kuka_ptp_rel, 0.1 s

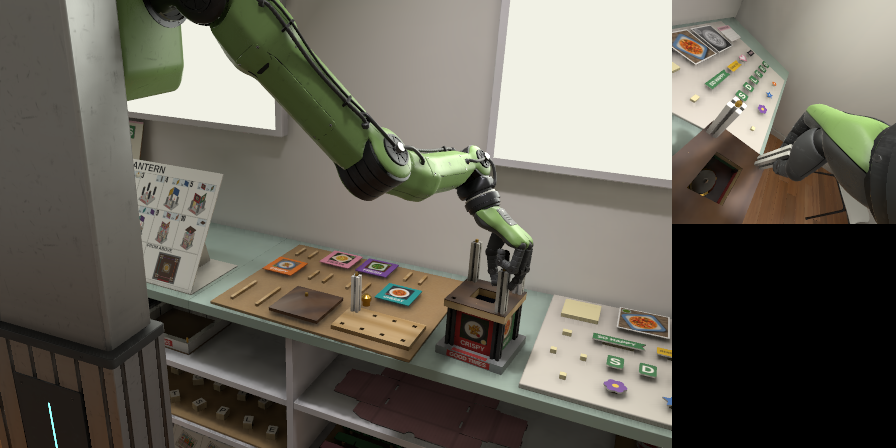R joints 12 38 65 -91 86, 373 -564 188, -19 4 -98, -22 -98 0, 6, tips 15 32 124, 15 62 125, 6 44 65, -10 41 62. Torso joints 894. Base. Camera -700 -676 685, 86 36 -35, 39 -92 1

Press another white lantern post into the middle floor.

PTP_REL {A1 -0.17, A2 0.27, A3 1.34, A4 -1.19, A5 0.02}
GRIP(2.0)
